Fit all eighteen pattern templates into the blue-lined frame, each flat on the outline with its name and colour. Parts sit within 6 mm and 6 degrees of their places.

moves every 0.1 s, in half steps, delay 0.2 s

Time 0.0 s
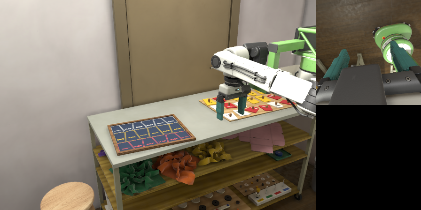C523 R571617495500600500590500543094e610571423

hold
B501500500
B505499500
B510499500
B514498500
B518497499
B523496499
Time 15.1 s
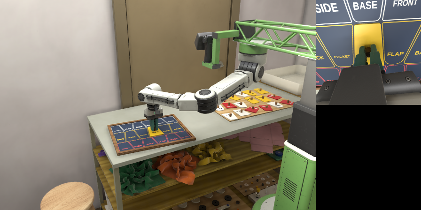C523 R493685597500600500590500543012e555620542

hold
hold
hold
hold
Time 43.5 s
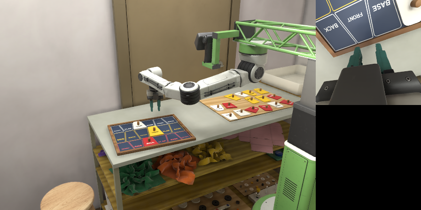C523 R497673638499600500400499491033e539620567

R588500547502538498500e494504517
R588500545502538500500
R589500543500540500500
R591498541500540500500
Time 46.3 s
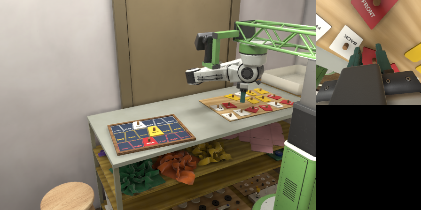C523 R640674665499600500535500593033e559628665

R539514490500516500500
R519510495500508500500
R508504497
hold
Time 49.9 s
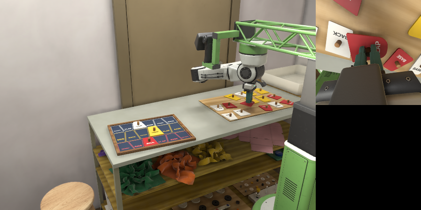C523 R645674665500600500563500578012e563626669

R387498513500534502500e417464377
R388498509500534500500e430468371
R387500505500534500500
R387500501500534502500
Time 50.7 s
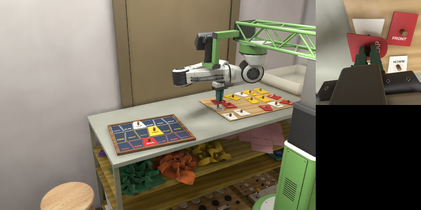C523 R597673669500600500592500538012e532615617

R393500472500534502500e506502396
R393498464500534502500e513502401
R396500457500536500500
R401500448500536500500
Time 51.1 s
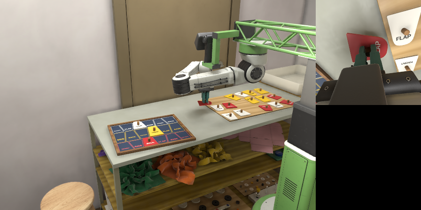C523 R573673664500600500599500514012e532617592

R404500444500534502500
R408498437500534502500
R411498431498534502500e529478423
R418500423498534500500e533478422
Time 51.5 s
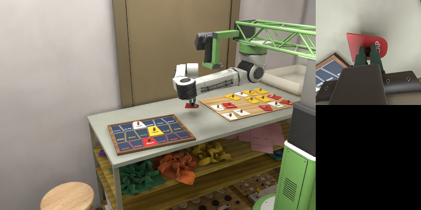C523 R551673653500600501599500489012e536616572

R423500419500536500500
R426498414500536500500
R432498411500534502500
R438500408500534502500
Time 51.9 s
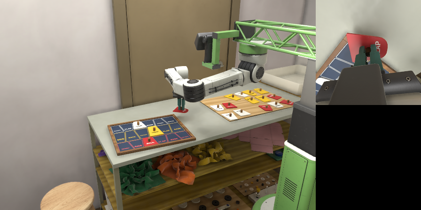C523 R535673640500600500595500468012e544613555

R441500404500534500500e542484445
R447498401500534500500
R450498398500534500500
R454502398500534500500
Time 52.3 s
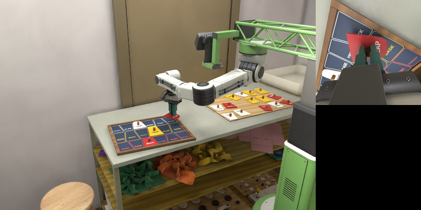C523 R519673618500600500582500442012e553611542

R458504397498534502500
R462510397498534502500e539496466
R466516398500534500500e536496470
R472522409500530500500
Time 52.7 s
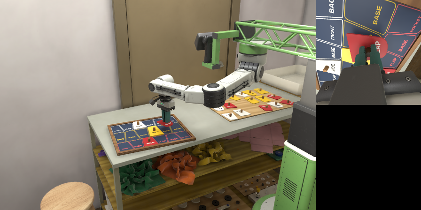C523 R509674596500600500565500424012e562610533

R479522428500524500500
R487518455498514500500
R494514477498506502500
hold
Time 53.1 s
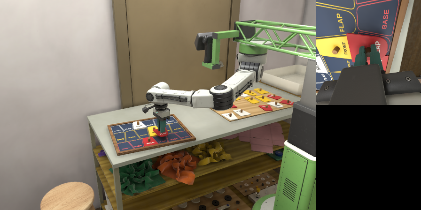C523 R503678576501600501547500412012e569611527

R500500498500502500500
R500498500
hold
R502502500
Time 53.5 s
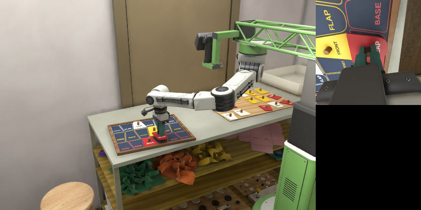C523 R502680573500600500544500410012e570612527

R500510500500498500500
R500520500
R500522500
R500520500
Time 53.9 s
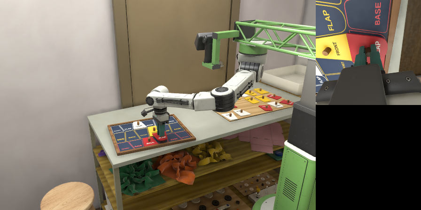C523 R502681573500600500545500410012e570612527

R500514500
R500508500
hold
hold
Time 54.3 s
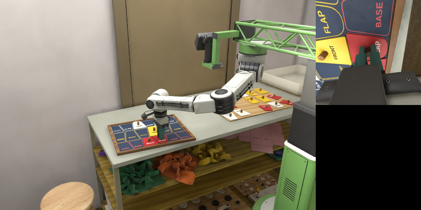C523 R502685573500600500545500410012e570615527

R500502500500500500521
hold
hold
hold
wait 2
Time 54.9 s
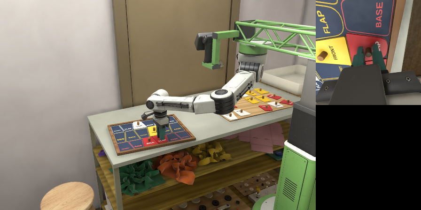C523 R502686573500600500545500410025e570615527

hold
hold
R502488500
R502476502
R503462508
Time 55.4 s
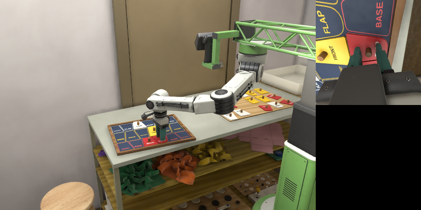C523 R502685573500600500545500410033e570615527

R507454521e494472501
R515456548e485472508
R526462577e476476516
R535478596
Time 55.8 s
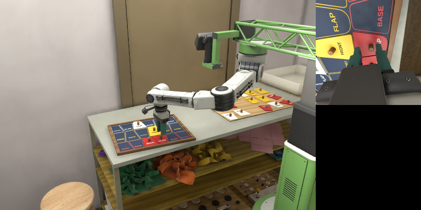C523 R503677576500600500545500411033e570611527

R540492601
R542498605
R546500604e457502539
R550500602e456500543
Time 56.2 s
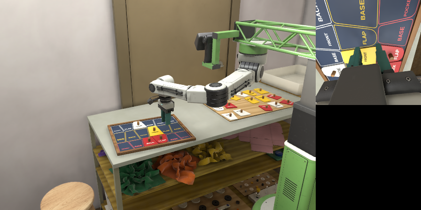C523 R511673597500600500545500410033e563609532

R553498599e456502545
R557498599e455508551
R561500596e454506558
R565500593e455506561
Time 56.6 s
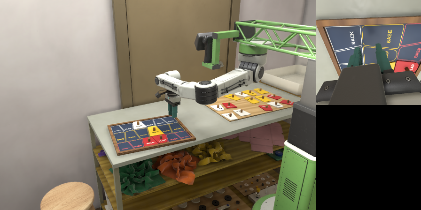C523 R522673618500600500545500411033e554609541

R568500591e456510567
R572500586e458510571
R577500583e459506577
R581500579e462506583
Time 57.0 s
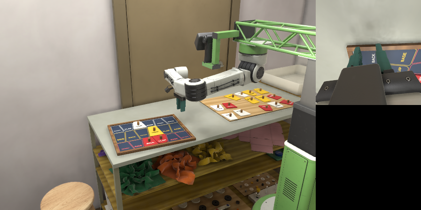C523 R536673638500600500545500411033e544611554

R586498574e467522590
R589498569e473532591
R593500565e476522595
R596498558
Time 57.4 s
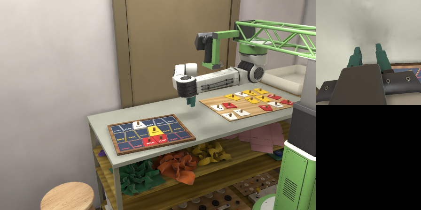C523 R554673655500600500545500410033e536613572

R601500551
R604500545
R605500541
R608500534
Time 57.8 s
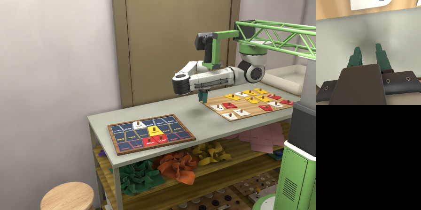C523 R575673667500600500545500410033e532617594

R609500528e518510621
R610498520e524508618
R612498515e534510620
R613500509
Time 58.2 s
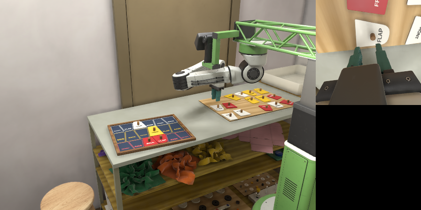C523 R598673674500600500545500410033e533620619

R614500505
R613498499
R615500495
R614500491e585498610
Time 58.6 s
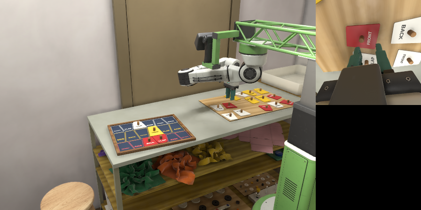C523 R623673676500600500545500410033e543623646

R611500487e597488605
R611500483e607496595
R612502479
R610508475
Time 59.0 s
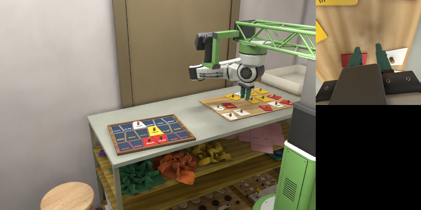C523 R647673673499600500545500410033e562623670

R605514474
R591516476
R574516479
R547514487
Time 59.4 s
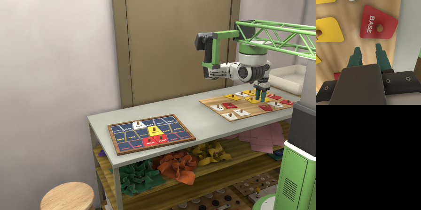C523 R670675668500600500545500410033e587627685

R523510494
hold
hold
R500500500
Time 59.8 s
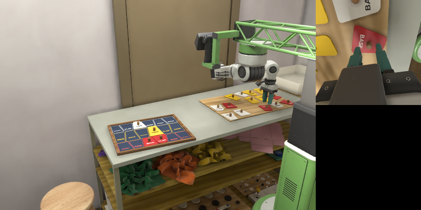C523 R678678666500600500545500411033e600629689

hold
R500502500
R500510500
R500518498
R500526498
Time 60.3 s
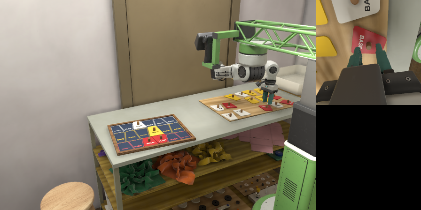C523 R679679666500600500545500410033e600630689

R500530500e497512494
R500524500e497506496
R500514500
R500506500
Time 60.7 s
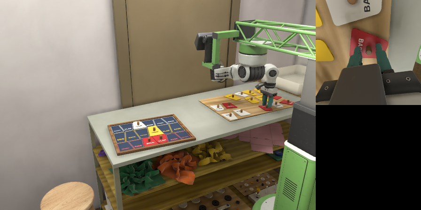C523 R679684666500600500545500411033e599632688

R500502500
hold
hold
hold
R500500500500500500467
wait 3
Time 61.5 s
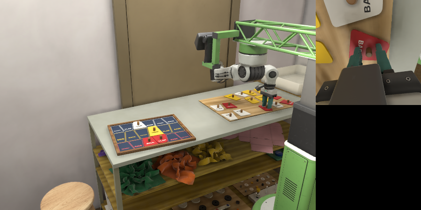C523 R679686666500600500545500410033e599633687

hold
hold
hold
hold
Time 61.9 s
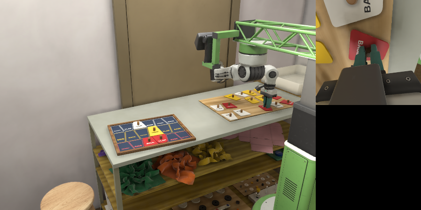C523 R679686666500600500545500410013e599633687

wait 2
R500488500
R500476500
R492462501500496500500
R481454505500490500500e484470504
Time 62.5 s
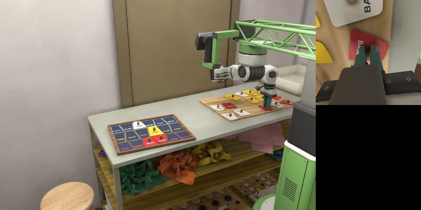C523 R679685666500600500545500411012e599633687

R457454513500480500500e456446501
R436460520500470500500e427448487
R418476522500462500500e408470467
R410492522500458500500e399494450
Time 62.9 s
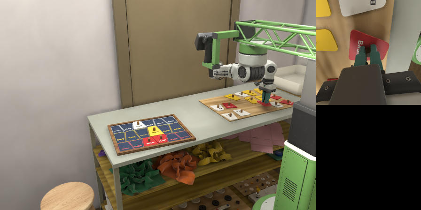C523 R674676667500600500551500414012e595626688

R408498520500456502500e403500444
R408500520500456502500e403500436
R406500518500456500500e406500425
R405498514500456500500e409500419
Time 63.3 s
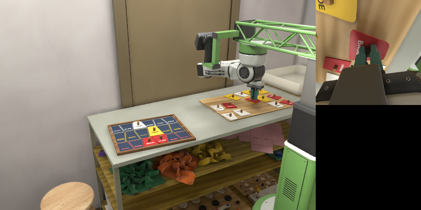C523 R656673672500600500575500433012e574622679

R406498510500458500500e420498415
R406500508500458500500e425500408
R406500504500456500500e431498403
R405500500498456502500
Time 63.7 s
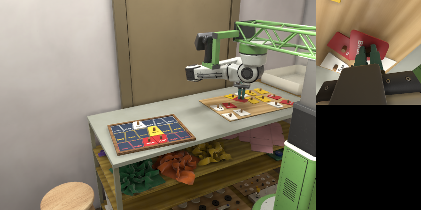C523 R635673675500600500592500461012e554622662

R404498496498456502500
R406500494500456500500
R407500490500458500500
R407498486500458502500e468492398
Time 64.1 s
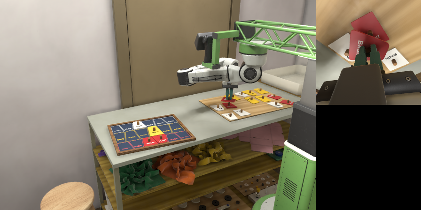C523 R615673675500600500600500493012e540622640

R408498480500456502500e474492395
R409500473500456500500e484494395
R410500469500456500500
R412498465500458500500
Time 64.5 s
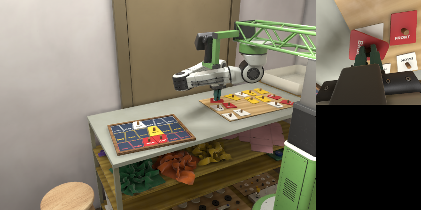C523 R595673672500600500597500525012e533621617

R415498458500458500500
R418500454500456500500
R422500449500456502500e513492401
R423500445500456502500
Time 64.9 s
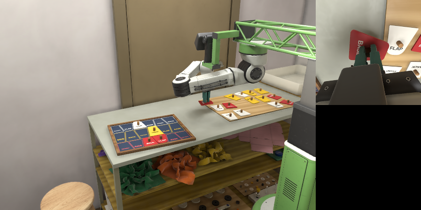C523 R576673665501600500584499554012e533622594

R426498440498456500500
R430500436498458500500
R433500433500458500500
R437500429500456500500e539496413
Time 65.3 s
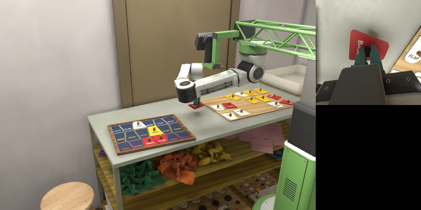C523 R559673653500600500562500579012e537621574

R442498426500456500500e542492419
R444498424500458500500
R448500421498458500500
R451500418498456500500
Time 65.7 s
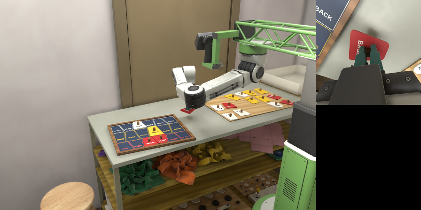C523 R545673638500600500533499594012e545620555

R455500418500456502500
R457498416500456502500e552496444
R459498415500458500500e551492448
R461500413500458500500
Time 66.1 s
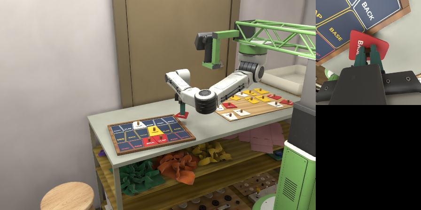C523 R534673620500600500502500600012e556621541

R464502412498456500500
R468504412498456500500
R470510411500458500500
R473516413500458500500e546506471
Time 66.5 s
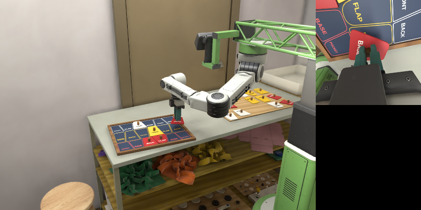C523 R526673602500600500470500595012e567621530

R476522425500464500500e537504478
R483522440498472500500
R490518461498482500500
R495514481500490500500
